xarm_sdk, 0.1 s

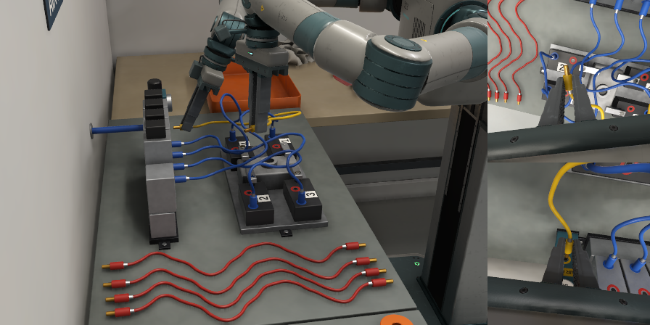R 693 15 942, 42 2 -91, -4 100 0, 13. L 548 271 1052, 5 10 -99, 40 -91 -7, 13. Base. Camera 702 1388 1583, -10 -87 -48, -99 11 0
right.set_servo_cartesian([692.8, 15.2, 942.2, 179.9, 24.9, -177.8])
right.set_gripper_position(86)
left.set_servo_cartesian([548.3, 271.3, 1052.1, -175.7, -4.8, 23.1])
left.set_gripper_position(88)
base.move(0.0, 0.0, 0.0)

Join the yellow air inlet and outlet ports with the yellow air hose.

right.set_servo_cartesian([692.8, 15.1, 942.4, 179.8, 24.9, -177.9])
right.set_gripper_position(2)
left.set_servo_cartesian([598.9, 312.1, 1024.8, -174.4, -5.3, 7.5])
left.set_gripper_position(0)
base.move(0.0, -0.1, 0.0)
